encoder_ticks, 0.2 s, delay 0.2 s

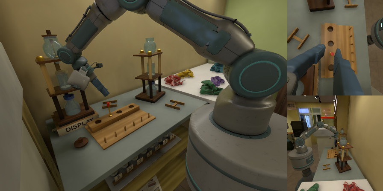R joints -51 49 73 -20 79 -38, 462 411 187, 5 -47 -88, -99 -13 1, 30. Torso joints 197. Base. Camera -227 411 453, 87 -27 -41, -32 -95 -6
1463,2609,2884,1823,2944,1613,30,197,0,0,2048

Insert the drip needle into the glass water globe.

1444,2638,2872,1815,2941,1619,30,197,0,0,2048
